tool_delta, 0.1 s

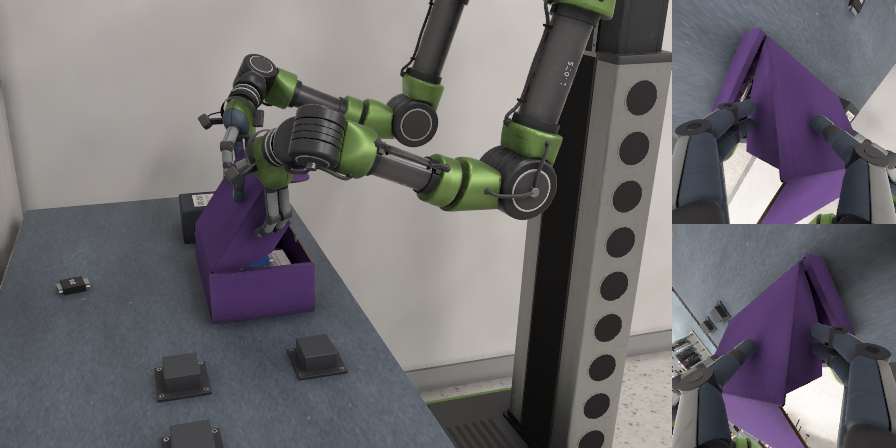R -190 414 1322, -6 86 -50, 19 50 85, 60, tips 0 -39 145, 12 38 147, -12 38 147. L -138 413 1138, -31 87 39, -60 -50 62, 61, tips 0 40 146, 12 -38 146, -12 -39 146. Base. Camera 594, 0 36 93, 100 0 0

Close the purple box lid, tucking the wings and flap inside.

R485519517508513493498t500500501i500500500m500497500 L485482517492513507481t500493499i500505500m500503500 B500500500
